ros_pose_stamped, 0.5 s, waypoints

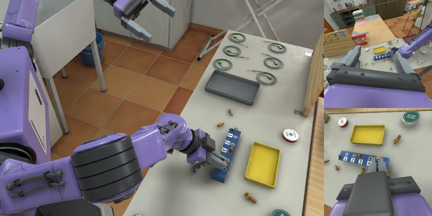R 606 -204 64, 70 -23 -68, -37 -93 -6, 8. L 493 62 392, 61 -72 -32, -79 -53 -32, 94. Camera 291 -603 786, 21 66 -72, 96 -29 1
right_pose: {position: {x: 0.6060, y: -0.2039, z: 0.0644}, orientation: {x: 0.897, y: -0.184, z: 0.400, w: 0.046}}
right_gripper: {position: 0.0083}
left_pose: {position: {x: 0.4934, y: 0.0618, z: 0.3922}, orientation: {x: 0.667, y: -0.463, z: 0.563, w: 0.152}}
left_gripper: {position: 0.0940}

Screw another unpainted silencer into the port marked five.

right_pose: {position: {x: 0.6088, y: -0.2061, z: 0.0563}, orientation: {x: 0.898, y: -0.175, z: 0.396, w: 0.075}}
right_gripper: {position: 0.0056}
left_pose: {position: {x: 0.4933, y: 0.0607, z: 0.3924}, orientation: {x: 0.668, y: -0.463, z: 0.563, w: 0.152}}
